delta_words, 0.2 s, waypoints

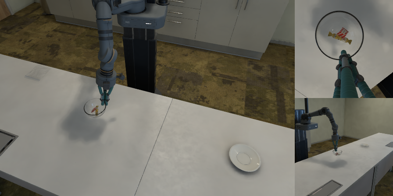R -242 861 777, -18 97 -14, -93 -12 36, 7. Base. Camera 975, 0 73 69, 100 1 0

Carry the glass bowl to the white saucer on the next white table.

R right 10 near 2 tipright 1 close 2 B500500500
